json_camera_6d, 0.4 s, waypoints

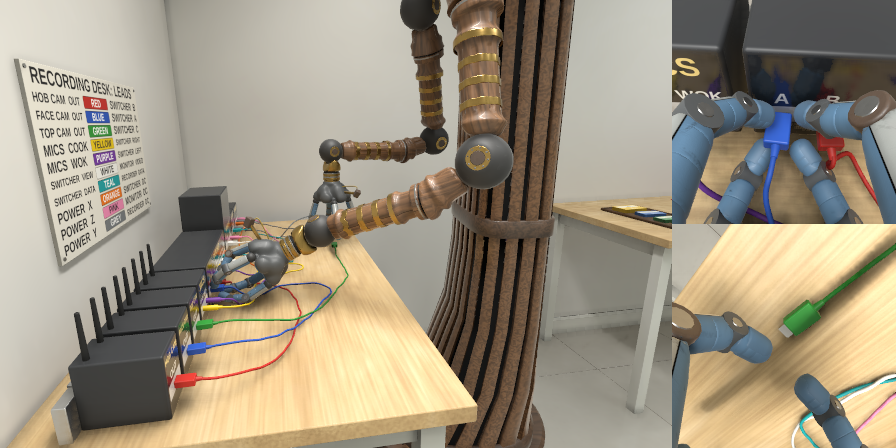R -11 21 1447, 2 97 25, -99 6 -12, 33, tips 0 -26 163, 146 0 158, 0 26 162, -146 0 158. L -286 154 999, -87 48 0, -44 -79 43, 29, tips 0 25 179, 24 0 178, 0 -24 179, -23 -2 178. Base. Camera 436, -3 -97 -25
{"right": {"position": [-0.011, 0.021, 1.447], "rotation": [0.131, 0.246, -0.960, -0.991, 0.057, -0.121], "gripper": 0.033, "thumb": [0.000, -0.026, 0.163], "index": [0.146, 0.000, 0.158], "middle": [0.000, 0.026, 0.162], "ring": [-0.146, 0.000, 0.158]}, "left": {"position": [-0.286, 0.154, 0.999], "rotation": [-0.210, -0.376, -0.902, -0.437, -0.790, 0.431], "gripper": 0.029, "thumb": [0.000, 0.025, 0.179], "index": [0.024, 0.000, 0.178], "middle": [0.000, -0.024, 0.179], "ring": [-0.023, -0.002, 0.178]}, "base": [0.000, 0.000, 0.000]}

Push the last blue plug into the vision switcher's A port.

{"right": {"position": [-0.011, 0.022, 1.447], "rotation": [0.131, 0.246, -0.960, -0.991, 0.057, -0.121], "gripper": 0.033, "thumb": [0.000, -0.025, 0.163], "index": [0.146, 0.000, 0.158], "middle": [0.000, 0.027, 0.162], "ring": [-0.145, 0.000, 0.158]}, "left": {"position": [-0.283, 0.153, 0.999], "rotation": [-0.207, -0.376, -0.903, -0.439, -0.789, 0.429], "gripper": 0.037, "thumb": [0.000, 0.027, 0.179], "index": [0.027, 0.000, 0.179], "middle": [0.001, -0.030, 0.179], "ring": [-0.030, 0.001, 0.180]}, "base": [0.000, 0.000, 0.000]}
